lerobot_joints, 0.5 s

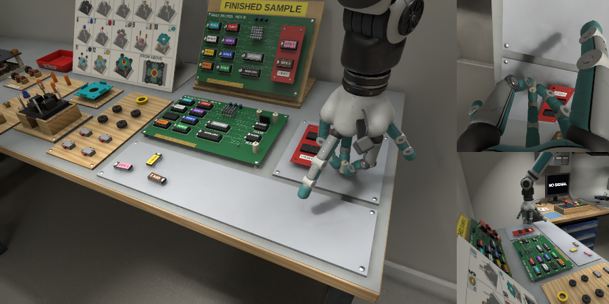R joints 8 57 83 0 40 -77, 661 -89 41, -1 0 -100, 36 93 0, 7, tips 0 -11 147, 103 -33 137, 7 10 146, -7 10 146, -106 -34 135. Torso joints 807. Camera 269 -257 406, 48 60 -64, 74 -67 -7
{"j1.pos": 8.4, "j2.pos": 56.8, "j3.pos": 83.3, "j4.pos": -0.1, "j5.pos": 40.2, "j6.pos": -77.1, "grip.pos": 5, "thumb_x.pos": 0.0, "thumb_y.pos": -11.4, "thumb_z.pos": 146.5, "index_x.pos": 103.4, "index_y.pos": -33.3, "index_z.pos": 136.9, "middle_x.pos": 6.7, "middle_y.pos": 9.6, "middle_z.pos": 146.4, "ring_x.pos": -7.2, "ring_y.pos": 9.7, "ring_z.pos": 146.4, "little_x.pos": -105.7, "little_y.pos": -34.3, "little_z.pos": 135.4, "t1.pos": 806.5}

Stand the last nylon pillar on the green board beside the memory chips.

{"j1.pos": -2.2, "j2.pos": 49.3, "j3.pos": 94.1, "j4.pos": 0.0, "j5.pos": 36.9, "j6.pos": -66.6, "grip.pos": 0, "thumb_x.pos": 0.0, "thumb_y.pos": -0.4, "thumb_z.pos": 140.5, "index_x.pos": 91.7, "index_y.pos": -29.5, "index_z.pos": 143.3, "middle_x.pos": 1.5, "middle_y.pos": 2.3, "middle_z.pos": 141.0, "ring_x.pos": -1.6, "ring_y.pos": 2.4, "ring_z.pos": 141.2, "little_x.pos": -99.7, "little_y.pos": -32.3, "little_z.pos": 140.4, "t1.pos": 806.5}
